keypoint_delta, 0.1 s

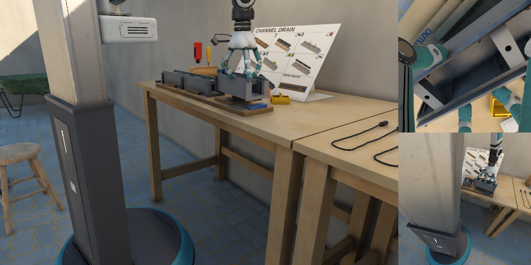R 152 127 974, 1 100 -1, 91 -1 42, 70, tips 0 -43 146, 104 -34 137, 25 35 146, -25 35 146, -104 -34 137. Base. Camera 1100, 0 34 94, 100 1 0

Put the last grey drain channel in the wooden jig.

R489503513516500499481501502t500523491i495502504m491482494r509482494l504501503
